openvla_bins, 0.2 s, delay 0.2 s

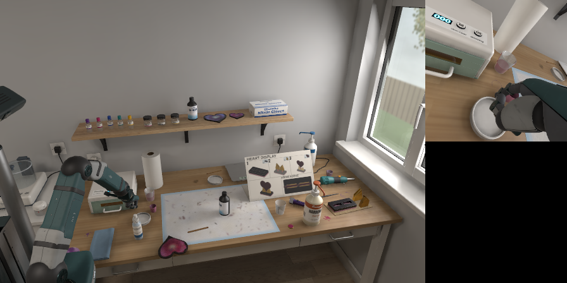R -423 371 1574, -12 93 35, 35 -29 89, 0, tips 32 78 94, 29 110 122, 5 41 64. Base. Camera 1121, -2 -89 -45

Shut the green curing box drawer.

147 126 130 109 139 143 0 128 128 128 128 128 128 128 128 128 128 128 128
